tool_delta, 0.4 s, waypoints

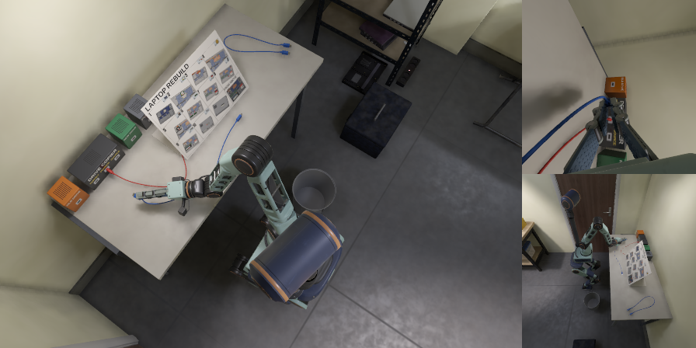R -447 1417 415, -97 24 -4, -23 -95 -20, 9. Base. Camera 1501, 0 94 33, 100 0 0

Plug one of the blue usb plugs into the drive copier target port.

R466506611483484527491 B500500500
